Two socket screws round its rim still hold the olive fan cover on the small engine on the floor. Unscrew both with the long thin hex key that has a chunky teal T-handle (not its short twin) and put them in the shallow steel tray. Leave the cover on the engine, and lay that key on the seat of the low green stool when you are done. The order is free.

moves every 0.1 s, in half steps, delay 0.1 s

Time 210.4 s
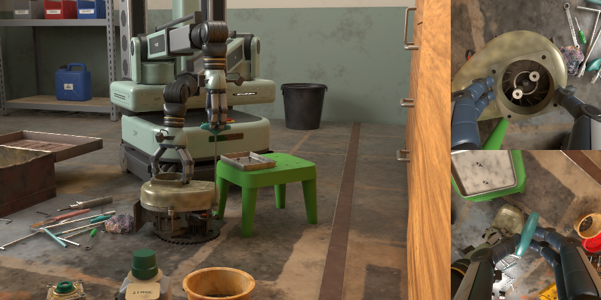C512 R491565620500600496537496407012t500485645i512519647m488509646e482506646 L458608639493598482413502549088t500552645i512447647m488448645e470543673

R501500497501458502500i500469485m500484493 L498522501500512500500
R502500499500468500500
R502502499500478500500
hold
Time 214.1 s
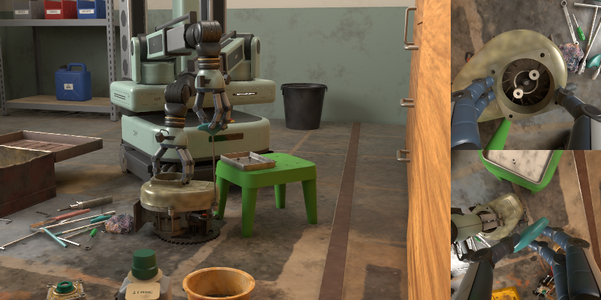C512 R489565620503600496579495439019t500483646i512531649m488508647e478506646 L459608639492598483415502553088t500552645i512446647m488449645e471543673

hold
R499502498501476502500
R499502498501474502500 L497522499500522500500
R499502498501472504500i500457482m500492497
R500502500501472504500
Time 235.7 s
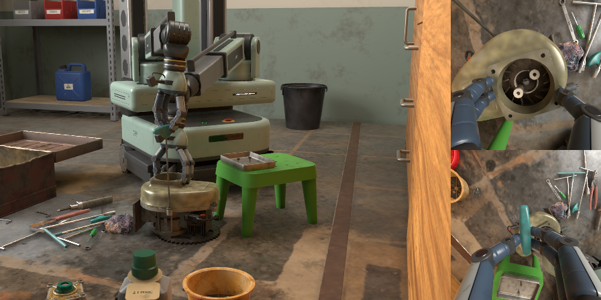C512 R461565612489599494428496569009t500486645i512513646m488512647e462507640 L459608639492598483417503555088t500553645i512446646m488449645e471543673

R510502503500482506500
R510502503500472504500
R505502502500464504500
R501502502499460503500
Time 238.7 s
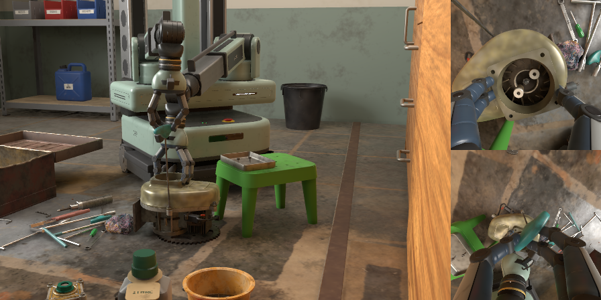C512 R460565613494600497402493480017t500483646i512527649m488507645e459506640 L459608639491598483418502557088t500553645i512446646m488449645e471543673

hold
R502502499502480499500 L496522500498520501500
R503502497502472499500
R503502497502468499500i500463485m500487494 L496522500500522500500
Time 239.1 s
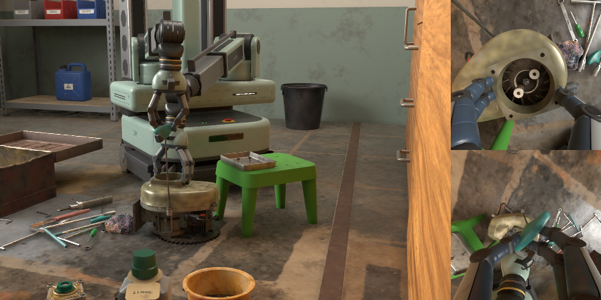C512 R460565613494600497403493478017t500483646i512528649m488507645e459506640 L459608639491598483418503557088t500553645i512446646m488449645e471543673

R503502497502466499500 L497522499500522500500
R503502497502464499500 L497522499500524500500
R505502496502464499500
R505502496502464499500 L497522499498526501500
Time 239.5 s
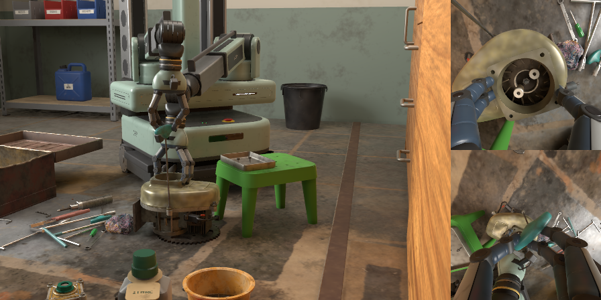C512 R460565613494600496405494468019t500483646i512530649m488507645e459506639 L459608639491598484418502558088t500553645i512446646m488449645e471543673

R505502496500464500500i500460485m500488495
R503502497500466500500
L497522499500526500500
R502502499
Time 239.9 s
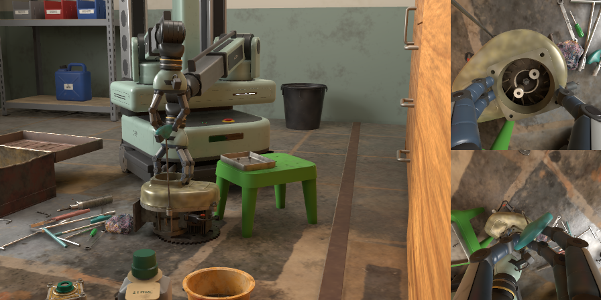C512 R461565612495600496408493462020t500482646i512531649m488507645e459506639 L459608639491598483418502558088t500553645i512446646m488449645e471543673

R502502499502478499500i500458483m500490495
hold
hold
R500502500500472500500 L496522500498528501500
R500502500500466500500
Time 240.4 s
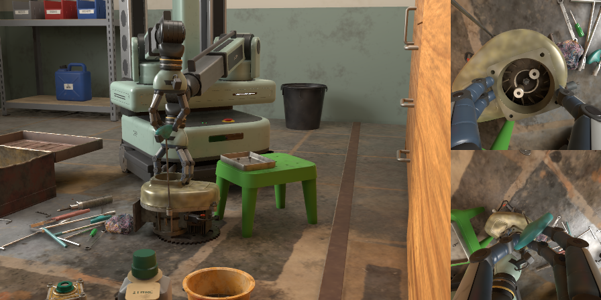C512 R461565612495600496408494461020t500482646i512532649m488507645e459506639 L459608639491598484419502558088t500553645i512446646m488449645e471543673

R500502500500462500500i500457483m500491496
R499502498502460499500 L497522499500530500500
R499502498502458499500
R499502498502458499500m500492497
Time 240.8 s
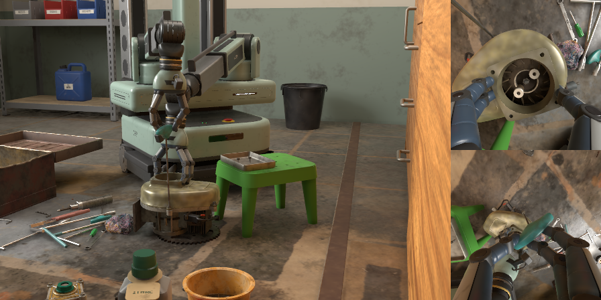C512 R461565612495600496411494455022t500481647i512534650m488507645e459506639 L459608639491598484419502558088t500553645i512446646m488449645e471543673

R500502500500458500500 L497522499498530501500
R500502500500458500500 L497522499498532501500
Rm500493498
hold
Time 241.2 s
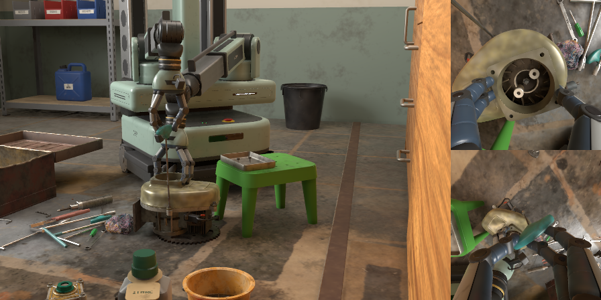C512 R460565612496600495416494447023t500481647i512536650m488507646e458506639 L459608639491598484419502558088t500553645i512446646m488449645e472543673

hold
hold
R500502500501466502500t500532484m500495498
R498502501501462502500 L497522499500530500500
R499502503501458502500
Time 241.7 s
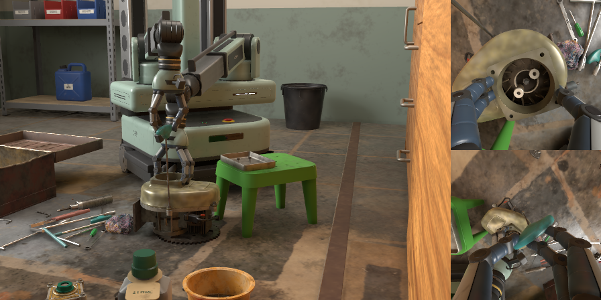C512 R460565612496600495417494445024t500481647i512537650m488507646e458506639 L459608639491598484419502558088t500553645i512446646m488449645e472543673

R497502503502456499500 L496522500498528501500
R497502503502456499500
R497502503500458500500 L496522500498528501500
R499502503501462502500
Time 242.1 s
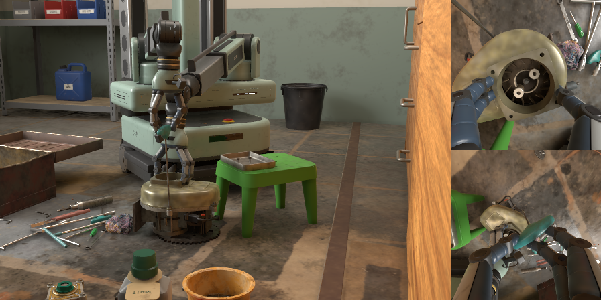C512 R460565613496600495422494438024t500481647i512537650m488507646e457506640 L459608639491598483419502558088t500553645i512446646m488449645e471543673

Rm500496499
hold
hold
R499502498502466499500
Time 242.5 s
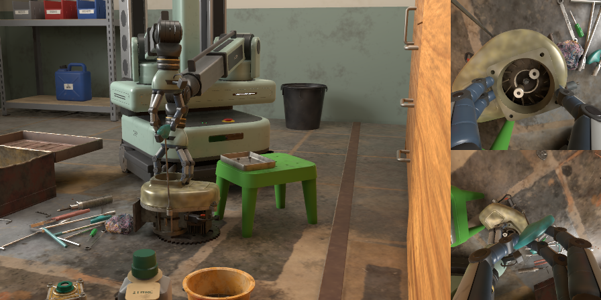C512 R460565613496600495423494436024t500481647i512537650m488508646e457506640 L459608639491598483418502558088t500553645i512446646m488449645e471543673

R499502498502464499500 L497522499500526500500
R499502498500460500500
R500502500500460500500
Ri500452482m500497500 L497522499498526501500
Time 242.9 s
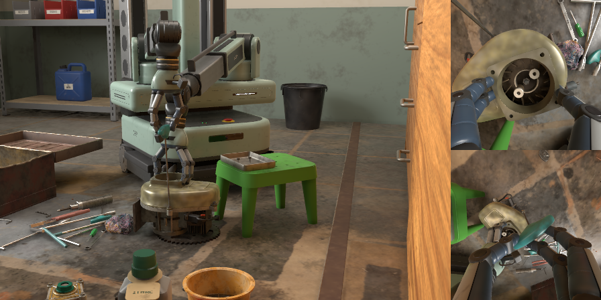C512 R459565613497600494427494432024t500481647i512537650m488508646e457506640 L459608639491598484418502558088t500553645i512446646m488449645e471543673

hold
hold
hold
hold
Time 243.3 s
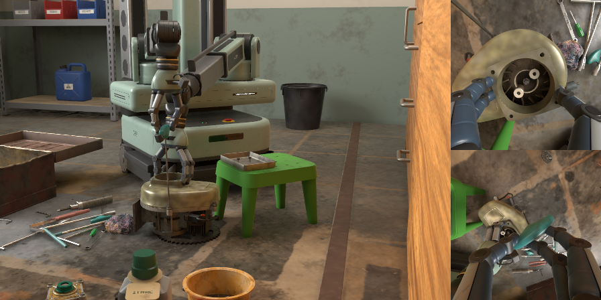C512 R459565613497600494430494429024t500481647i512536650m488508647e457506641 L459608639491598483419502558088t500553645i512446646m488449645e471543673

hold
R502502499501476502500 L496522500498522501500
R501502497501472502500 L496522500498518501500
R501502497503470501500 L496522500500514500500
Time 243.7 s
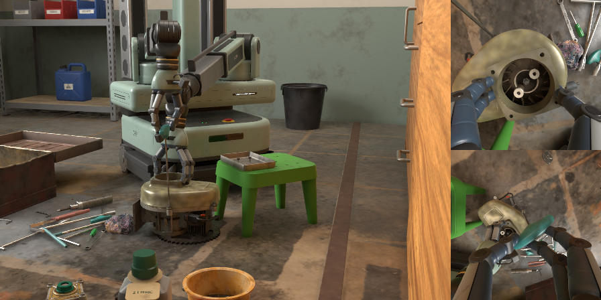C512 R459565613497600494432493427023t500481647i512536650m488508647e457506641 L459608639491598483418503558088t500553645i512446646m488449645e471543673

R499502498502468499500m500498500 L496522500500510500500
R498502501502470499500 L496522500500508500500
R498502501500472500500 L496522500498506501500
R498502501500476500500 L496522500498506501500
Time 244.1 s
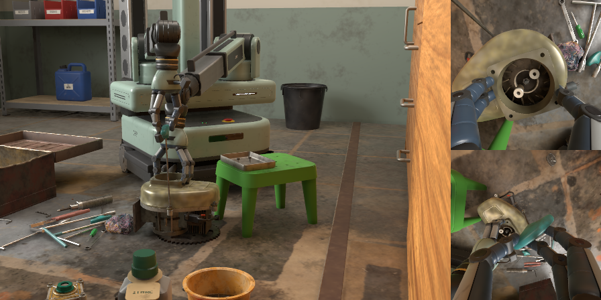C512 R459565613497600494438494421023t500482647i512536650m488508647e456506641 L459608639492598483417503556088t500553645i512446646m488449645e471543673

R496502501 L496522501498504501500
R497502503500482500500 L496522501500504500500
R497502503 L498522501500504500500
R497502503 L498522501500504500500
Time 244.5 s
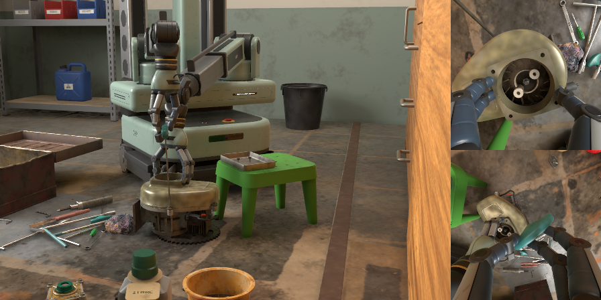C512 R459565613498600494442493419023t500482646i512535649m488508647e456506641 L459608639492598483416503555088t500553645i512446646m488449645e471543673

Rt500530484i500451479m500497499
R498502501i500448476
Ri500447475
Rt500525487i500461478m500489495
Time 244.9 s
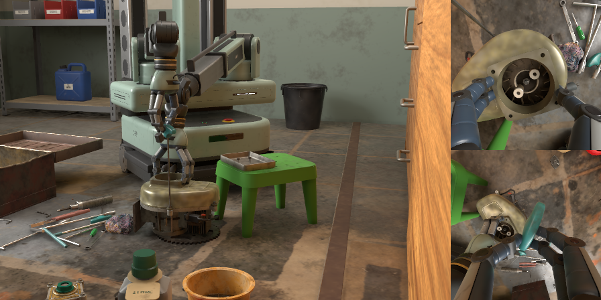C512 R458565613498600494444493417008t500488644i512513644m488515649e455506642 L459608639492598483416503555088t500553645i512446646m488449645e471543673

Rt500523488i500471483m500478490
Rt500521490i500473485m500479491
Rt500515493i500479490m500484493
hold
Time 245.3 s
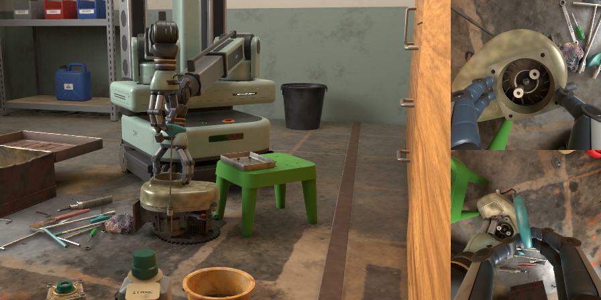C512 R458565613498600494446494416008t500488644i512513644m488514649e455506642 L459608639492598483416503555088t500553645i512446646m488449645e471543673

Ri500479491
Ri500480491 L498518501t500482500i500514501m500515501
L498510501t500500499i500500501m500500501
L498504501t500502500i500498500m500498500
L500498500t500504500i500496500m500496500
L500496500t500510500i500490499m500490500
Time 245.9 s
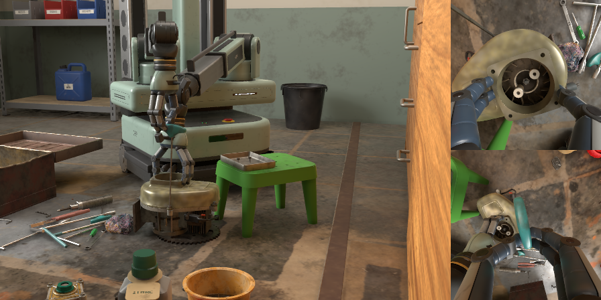C512 R458565613498600494446494416009t500487645i512512644m488513649e455506642 L459608639492598483416503555092t500555644i512444647m488447645e471543673

Lt500509501i500490500m500490501
Ri500481491m500484492 Lt500505501i500492500m500494501
Lt500500501i500501500m500500501
L500496500498498501500t500498500i500506500
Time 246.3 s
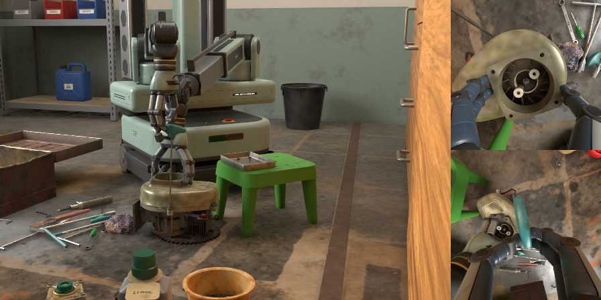C512 R458565613498600494446494416009t500487645i512512644m488513649e455506642 L459608639492598483417503556111t500564645i512434646m488437646e471543673

L500492500497496503500t500498500m500502500
R498498501500498500500 L501484502493490505500
R496498500500494500500i500482492m500483492 L501474504490482508500m500501500
R495498498502488499500 L507462508483478513500
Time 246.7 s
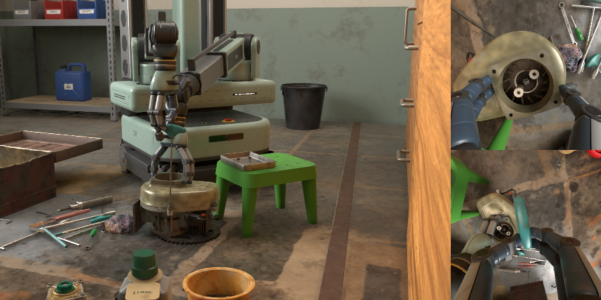C512 R458565613498600494446494416009t500487645i512512644m488513649e455506642 L459607639491598481416502554105t500562645i512440646m488440646e471542674

R492498497502478499500 L512454510477476517500
R492500495501470497500 L522450513469482520500
R491500493499462498500 L527450515464490523500
R491500493499456498500 L534452517461498521500
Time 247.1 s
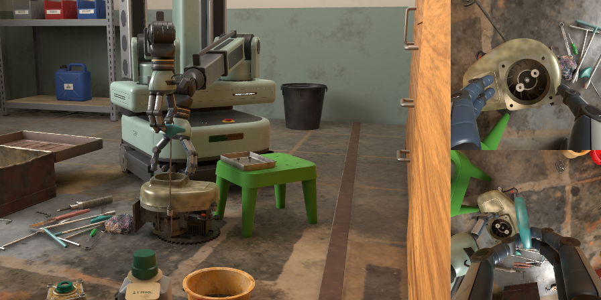C512 R457565613500600495458495410009t500487645i512512644m488513649e453506640 L461599641485593466409500542104t500561646i512440646m488440646e478538687

R493498492499454498500 L539456517459504522500
R493498492499452498500 L539458517459506522500
R496498491500452500500i500483493m500482491 L541460517457508523500
R498498490500452500500 L538460515457508521500
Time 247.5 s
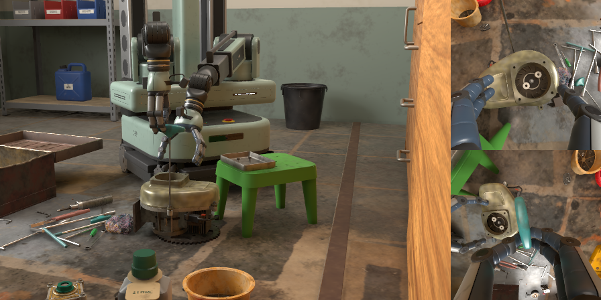C512 R456565611503600495479496402009t500487645i512512644m488513649e451506639 L466593643474582449410499544104t500561646i512440646m488440646e487538698

R501498491500454500500 L538460511457508521500
R499498492500454500500 L536458505458508520500
R501498491500454500500 L533460498459510522500
R501498491500454500500 L530458489460510524500
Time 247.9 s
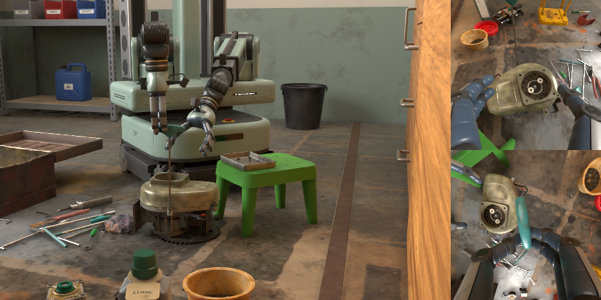C512 R456565610505600496509496400009t500487645i512513644m488513648e450506637 L472585644461562432413499549104t500561646i512440646m488440646e500541711

R501498491498452501500 L526458479460510524500
R502498493498452501500 L521456471461510526500
R503498492498452501500 L519456465461512526500
R505498492501454502500 L517454461461512526500
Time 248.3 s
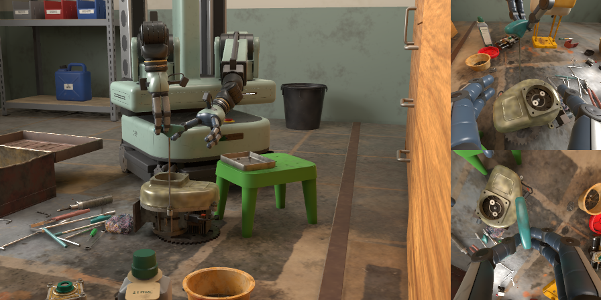C512 R456565609506600497532496405009t500487645i512513644m488513648e450506635 L475579642451543424416499554104t500561646i512440646m488440646e506545712

R505498492501454502500i500484494m500482491 L515454462461512526500
R505498492500456500500 L508458460462510525500
R504498494498458501500 L499464460464506524500
R505498496498466501500 L493474464469504520500
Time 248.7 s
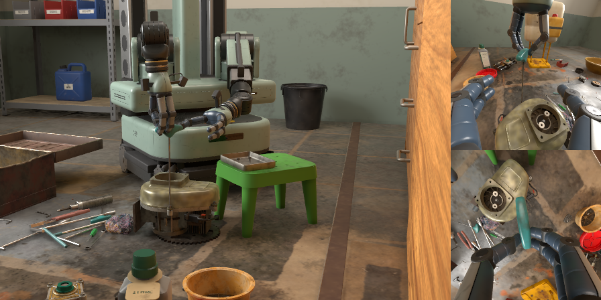C512 R457565607506600499556496417009t500487645i512513644m488513648e450506633 L477571635441519421420499560104t500561646i512440646m488440646e512551707

R503498497498474501500 L489484472478500515500
R501498497500484500500 L491490482486500509500
hold
R500498500
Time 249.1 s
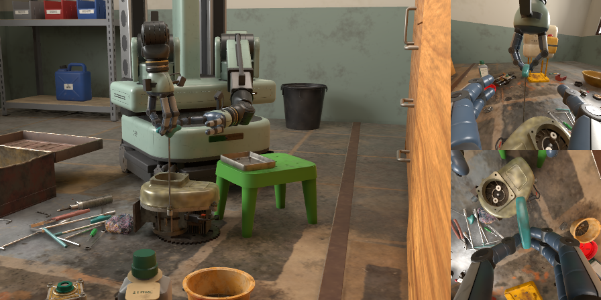C512 R457565607506600500569496428009t500486645i512512645m488512648e451506632 L476568630439502420420500561104t500561646i512440646m488440646e512557702

Rt500517493m500481490 L498498501498500501500
L500498500
hold
Rt500518492i500485495m500482491
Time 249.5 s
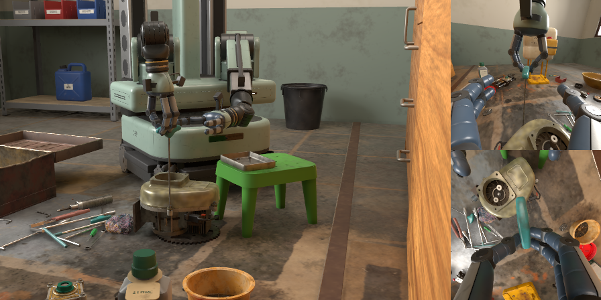C512 R457565607506600500570496429009t500486645i512512645m488512648e451506631 L475567630439500421421500561104t500561646i512440646m488440646e512558701

hold
hold
R501496502
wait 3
L499498498t500495500i500507500m500507500
L497498497500502500500t500489500i500513500m500513500
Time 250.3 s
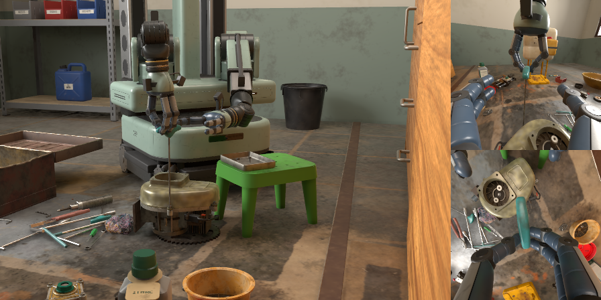C512 R457565607506600500570496429009t500486645i512512645m488512647e451506632 L476567630439500420420500561104t500561646i512440646m488440646e512558701

L495498493t500489500i500513500m500513500
L494498490500504500500t500492500i500512500m500513500
L492498486500506500500t500495500i500512500m500513500
L491498482500506500500t500495500i500512500m500512500
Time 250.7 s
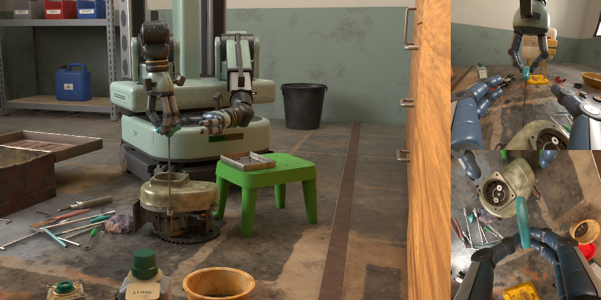C512 R457565607506600500570496429009t500486645i512512645m488512647e451506632 L474567628438500422422500562075t500549646i512457646m488458646e512558699

L490498480500506500500t500493500i500512500m500512500
L488498481500506500500t500492500i500512500m500512500
L488498481500506500500t500491500i500505500m500505500
L488498481500506500500t500489500i500505500m500505500
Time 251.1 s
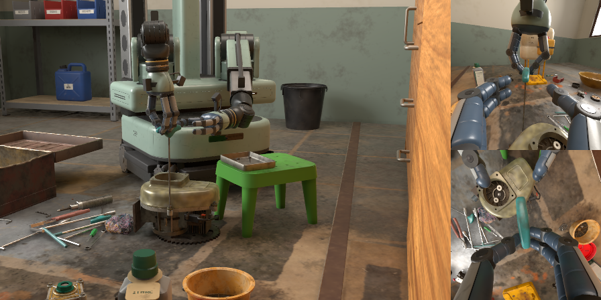C512 R457565607506600500570496429009t500486645i512512645m488512647e451506632 L473567625435500424424500565053t500540646i512470647m488471646e512558695

Ri500486495 L488498481t500488500i500504500m500503500
L488496481500504500500t500498500i500503500
L487496482t500489497i500511498m500511498
L487498482t500496499i500502500m500502500
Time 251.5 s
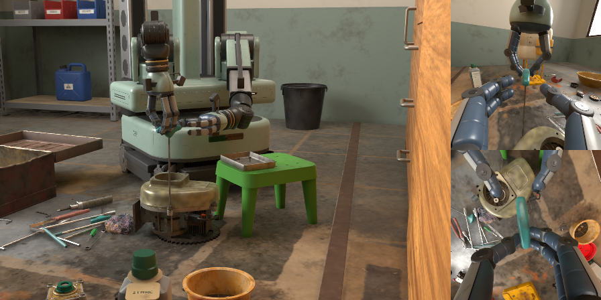C512 R457565607506600500570496429009t500486645i512512646m488512647e451506632 L471567622433500425425500567039t500531645i512475646m488475646e511558691

L487498482500502500500t500485497i500509498m500508498
L487498483t500500501i500496501m500496501
L488498485
L489498487
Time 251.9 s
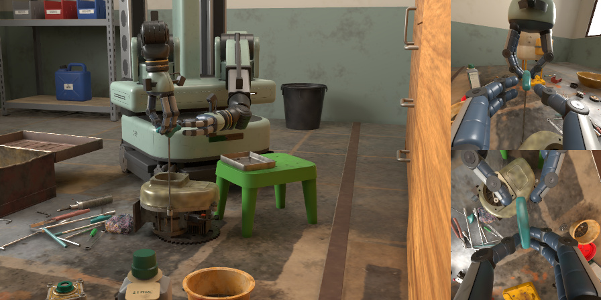C512 R457565607506600500570496429009t500486645i512512646m488512647e451506632 L468567619433500426426500567031t500524645i512477646m488477646e510559688

L490498491
L493498492
hold
hold
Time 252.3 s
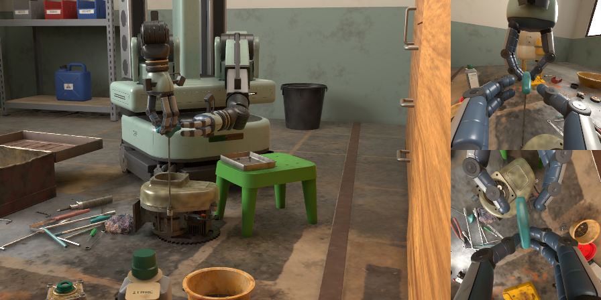C512 R457565607506600500570496429009t500486645i512512646m488512647e451506632 L467567617433500426426500567035t500526645i512475647m488475647e509559686

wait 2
L500504500t500496500i500504500m500504500
L500512500502500499500
L501526502505500496500t500498500i500502500m500502500
Ri500487495m500481490 L500538500508500493500t500489497i500509498m500509498
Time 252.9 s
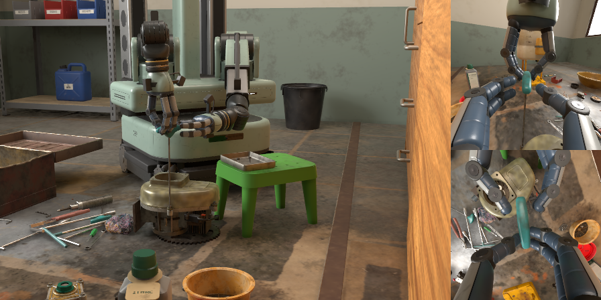C512 R457565607506600500570496429009t500486645i512512646m488512647e451506632 L467568617433500426426500567030t500524645i512477647m488477647e508559686

L496548495509500490500t500496499i500504499m500504499
L489552489511500489500t500489497i500509498m500509498
L481544479t500505502i500497501m500497501
L477532473507500495500
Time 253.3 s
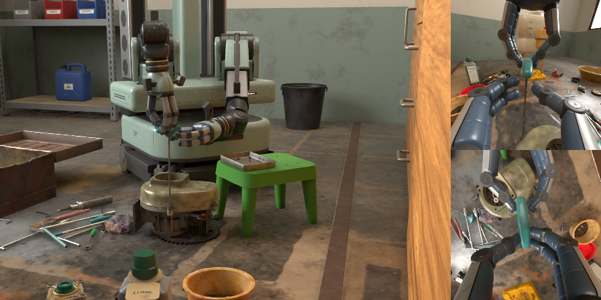C512 R457565607506600500570496429009t500486645i512512646m488511647e451506632 L466575617433507426426501567016t500516643i512483645m488483645e508562685

L477520474
L481510479
hold
hold
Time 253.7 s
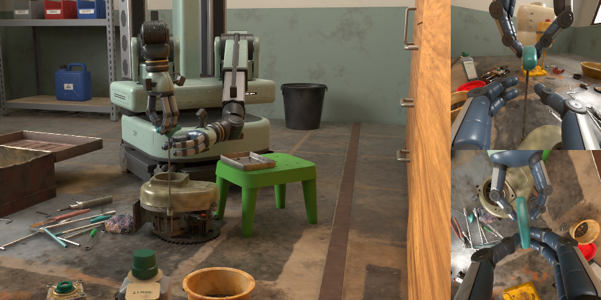C512 R457565607506600500570496429009t500486645i512512646m488511647e451506632 L462580612433510427426500567025t500522645i512480646m488480646e504565680

hold
hold
Lt500495500i500505500m500504500
hold
Lt500495500i500505500m500505500
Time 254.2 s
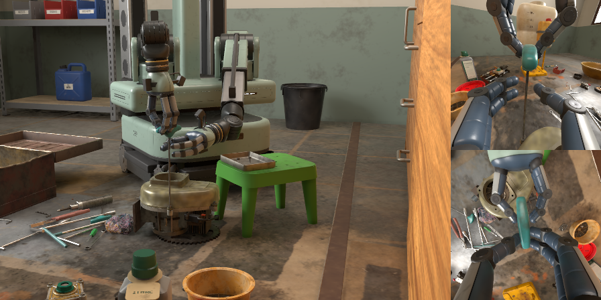C512 R457565607506600500570496429009t500486645i512512646m488511647e451506632 L462580612433511427426500567020t500519645i512483647m488482646e504565680

Lt500495500i500505500m500505500
Lt500495500i500505500m500504500
Lt500495500i500505500m500505500
Lt500495500i500505500m500505500
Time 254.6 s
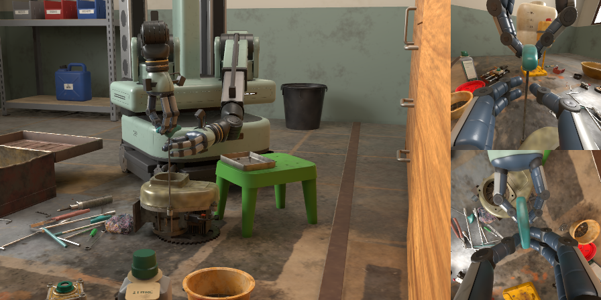C512 R457565607506600500570496429009t500486645i512512646m488511647e451506632 L462580612433511427426500567008t500513645i512488647m488487646e504565680

Lt500495500i500505500m500505500
Lt500495500i500505500m500505500
Lt500501500i500505500m500505500
R500498500 Lt500498499i500501500m500501500
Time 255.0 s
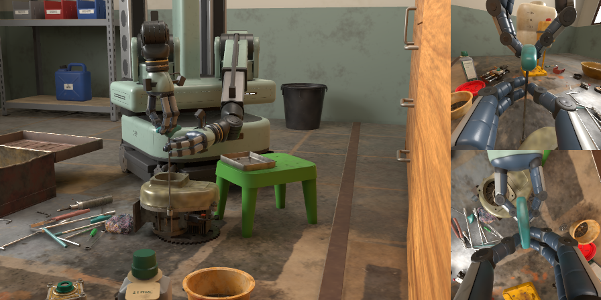C512 R457565607506600500570496428009t500486645i512512646m488511647e451506632 L462580612433511427426500567001t500510646i512492647m488492647e504565680

Lt500494497i500503498m500502498
Lt500490496i500504497m500504498
Lt500489496i500506497m500506498
Lm500506498
Lt500491496i500507497m500506497
hold
Rt500519491i500488496
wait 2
Rt500510496i500494498m500490496
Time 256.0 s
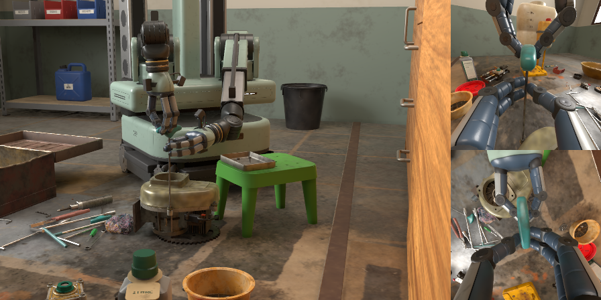C512 R457565607506600500570496428009t500486645i512512646m488511647e451506631 L462580612433511427426500567000t500509646i512492646m488492646e504565680

Rt500499500i500499500m500499500
Rt500498500i500502500m500502500
Rt500496500i500504500m500504500
Rt500491500i500509500m500512499
Rt500493500i500510500
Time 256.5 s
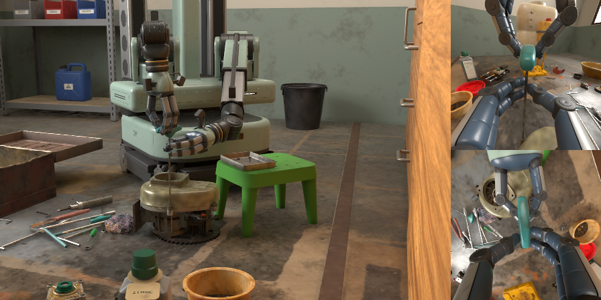C512 R457565607506600500570496428016t500482646i512516646m488515647e451506632 L462580612433511427426500567000t500508645i512492647m488492646e504565680

Rt500496500i500506500m500507499
Ri500502500m500502500
R500490500500502500500
R500474500500506500500
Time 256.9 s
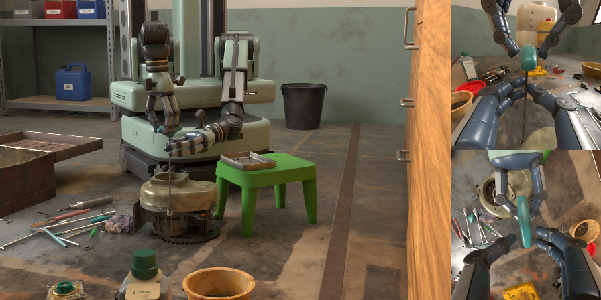C512 R457565607506600500570496428029t500476646i512523646m488523647e451506632 L462580612433511427426500567000t500508645i512492647m488492646e504565680

R500462500500518500500
R501460502500534500500
R503466503500562500500 L500498500
R507478506501594502500
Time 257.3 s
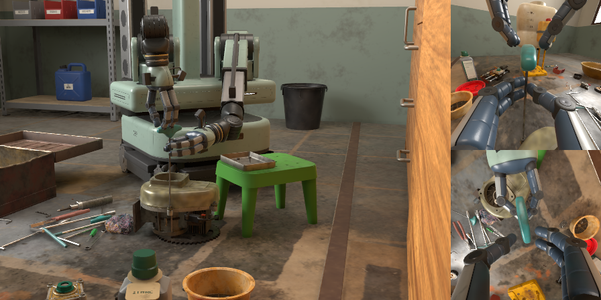C512 R457560607506600499561496421029t500476646i512523646m488523647e451501632 L462580612433511427426500567000t500508645i512492647m488492646e504565680

R507488508501620504500
R507494508501632504500
R507498508501638504500
R510498509503638501500
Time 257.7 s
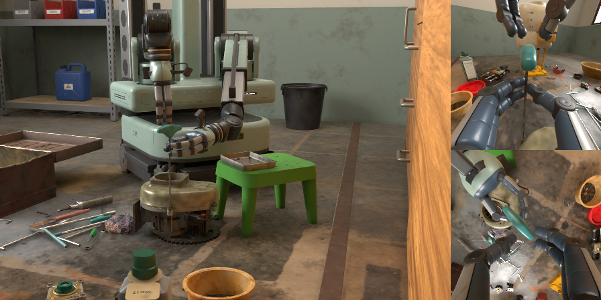C512 R458558608503600497500497400029t500476646i512523646m488523647e453500634 L462580612433511427426500567000t500508645i512492647m488492646e504565680

R508498510503640501500
R508498510503640501500
R507498508504640500500
R507498508504640499500
